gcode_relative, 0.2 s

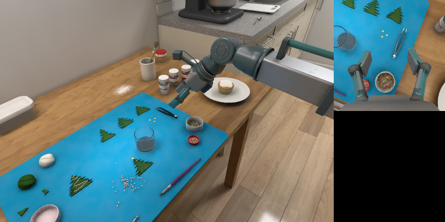R 883 7 873, 59 25 -76, 39 -92 1, 72. Camera 507 459 1281, 53 -57 -62, -76 -65 -5

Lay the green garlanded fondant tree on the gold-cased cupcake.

G91 G1 X6.2 Y37.3 Z2.1 A0.1 B0.4 C7.4 S72.2
